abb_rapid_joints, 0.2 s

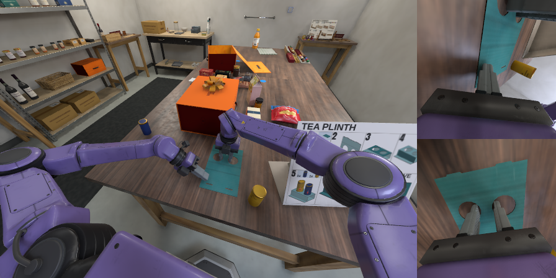R joints 104 -5 70 63 84 93 31, 520 91 12, 1 0 -100, 9 -100 0, 32. L joints 104 80 63 129 110 50 20, 395 144 15, 7 -75 -66, 5 -66 75, 0. Torso joints 705. Base. Camera 124 28 524, 66 25 -71, 35 -94 0
T_ROB_R: MoveAbsJ [103.9,-5.3,69.9,63.4,84.4,92.9,31.1], vmax, fine, tool0;
T_ROB_R: g_MoveTo 31.6;
T_ROB_L: MoveAbsJ [103.6,80.4,63.0,129.4,109.8,49.6,19.6], vmax, fine, tool0;
T_ROB_L: g_MoveTo 0.0;
Set_torso [705.1];
Set_base [0.0,0.0,0.0];

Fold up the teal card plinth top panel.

T_ROB_R: MoveAbsJ [107.8,-1.3,70.1,75.7,78.1,85.3,44.1], vmax, fine, tool0;
T_ROB_R: g_MoveTo 0.0;
T_ROB_L: MoveAbsJ [103.3,79.8,62.5,129.0,109.3,49.4,20.2], vmax, fine, tool0;
T_ROB_L: g_MoveTo 0.4;
Set_base [-0.1,0.0,0.0];
